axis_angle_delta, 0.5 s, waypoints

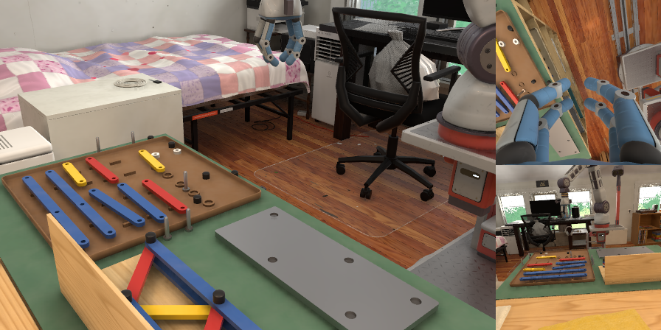R 601 -346 251, -1 0 -100, -95 31 1, 20, tips 18 -19 146, 18 17 147, -18 17 147, -18 -17 146. Base. Camera 1381 514 508, -57 -71 -42, -78 62 1

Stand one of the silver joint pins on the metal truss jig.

position: 11.8 1.1 -1.2; rotation: 0.01 -0.02 1.00 21.7; gripper: 1.2; thumb: 0.0 0.2 0.0; index: 0.0 0.0 0.0; middle: 0.0 0.0 0.0; ring: 0.0 0.0 0.0
